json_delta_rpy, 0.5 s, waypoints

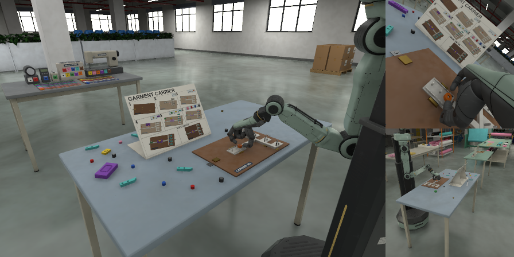R 290 373 874, 3 3 -100, 73 68 4, 18, tips 22 29 129, 23 81 130, 8 53 80, -13 50 71. Base. Camera -651 736 1387, 91 -13 -40, -14 -99 0

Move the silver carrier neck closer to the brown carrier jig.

{"arm": {"position": {"x": 95.8, "y": 21.0, "z": 118.8}, "rotation": {"roll": -1.4, "pitch": 1.5, "yaw": -15.6}, "grip": 0.14, "thumb": {"thumb_x": 0.0, "thumb_y": 1.7, "thumb_z": -0.6}, "index": {"index_x": -0.5, "index_y": 0.6, "index_z": -0.3}, "middle": {"middle_x": 0.0, "middle_y": 0.2, "middle_z": 9.1}, "ring": {"ring_x": 0.0, "ring_y": -1.5, "ring_z": 9.4}}}
